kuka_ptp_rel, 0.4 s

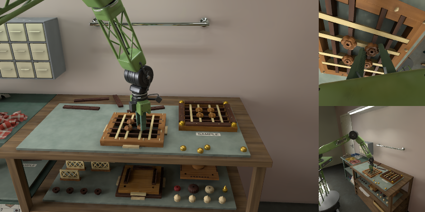R joints -4 62 92 0 25 22, 931 55 44, 0 0 -100, -31 -95 0, 35. Torso joints 816. Base. Camera 274 -727 625, 63 65 -42, 71 -70 -1

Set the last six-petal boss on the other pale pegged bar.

PTP_REL {A1 -0.05, A2 1.15, A3 -0.49, A4 -0.03, A5 -0.58, A6 0.08}
GRIP(1.2)
